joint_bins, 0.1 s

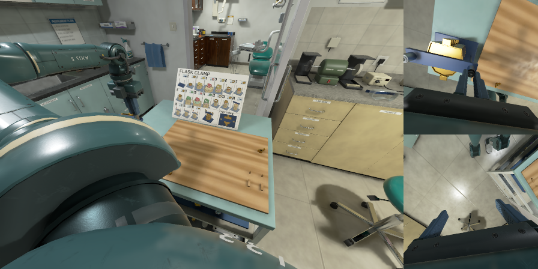R joints -20 138 36 111 -46 80 -139, 384 -244 325, 0 0 -100, 0 100 0, 110. L joints 57 123 -66 97 -74 83 13, 194 636 210, 1 1 -100, 59 -81 0, 14. Torso joints 439. Base. Head 50 40. Camera 83 65 516, 49 59 -65, 77 -64 0

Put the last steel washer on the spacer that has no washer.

128 128 128 128 128 128 128 255 128 128 127 128 128 127 128 26 128 128 128 128 128 128
